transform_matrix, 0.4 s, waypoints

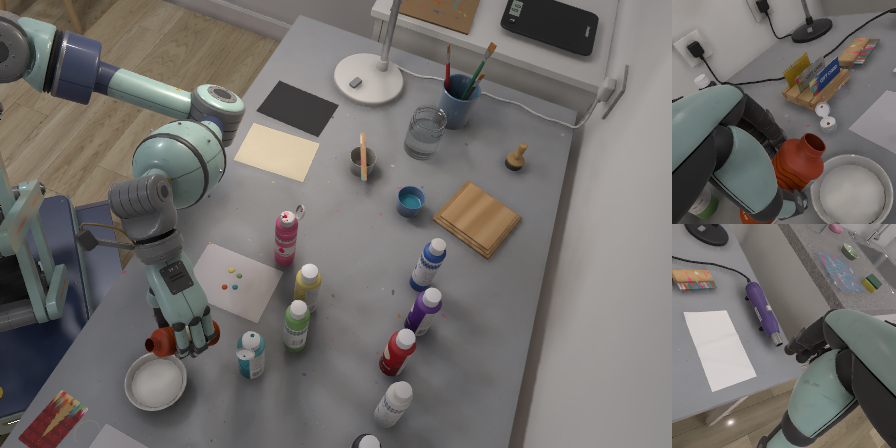R 590 18 1037, 0 0 -100, 100 0 0, 96, tips 15 -12 123, 21 106 124, 4 106 125, -13 107 122. L 545 375 889, 17 -14 -97, -93 -35 -12, 35, tips 16 -20 124, 21 -70 125, 4 -70 125, -12 -66 121. Camera 898 395 1722, -47 28 -83, 35 93 11
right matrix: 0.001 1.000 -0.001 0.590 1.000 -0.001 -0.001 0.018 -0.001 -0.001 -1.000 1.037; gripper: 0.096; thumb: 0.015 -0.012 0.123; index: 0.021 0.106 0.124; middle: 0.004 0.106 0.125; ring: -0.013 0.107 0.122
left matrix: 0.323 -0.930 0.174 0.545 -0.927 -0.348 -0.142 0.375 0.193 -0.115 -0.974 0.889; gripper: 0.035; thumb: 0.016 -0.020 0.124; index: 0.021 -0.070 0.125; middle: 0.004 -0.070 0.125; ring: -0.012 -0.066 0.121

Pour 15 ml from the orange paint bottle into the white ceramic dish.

right matrix: 0.001 1.000 0.000 0.589 1.000 -0.001 -0.001 0.018 -0.001 0.000 -1.000 1.038
left matrix: 0.322 -0.931 0.172 0.547 -0.930 -0.345 -0.128 0.371 0.178 -0.119 -0.977 0.882; gripper: 0.020; thumb: 0.016 -0.038 0.121; index: 0.020 -0.059 0.122; middle: 0.004 -0.066 0.123; ring: -0.012 -0.064 0.121
